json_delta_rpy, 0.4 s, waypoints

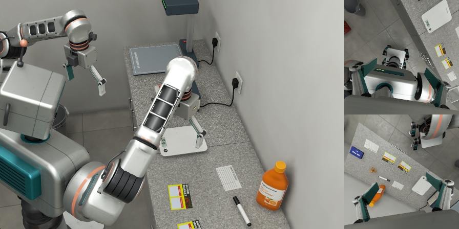R 318 -475 446, 0 0 -100, 0 100 0, 144. L 339 -53 437, 0 0 -100, 0 -100 0, 144. Camera -419 -914 1364, 61 39 -69, 56 -83 3

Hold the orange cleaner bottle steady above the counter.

{"right": {"position": {"x": 6.5, "y": -5.4, "z": -7.1}, "rotation": {"roll": -1.3, "pitch": 1.0, "yaw": 2.0}, "grip": 0.72}, "left": {"position": {"x": 6.8, "y": 1.2, "z": -2.1}, "rotation": {"roll": 0.0, "pitch": 0.0, "yaw": 0.5}, "grip": 0.72}}
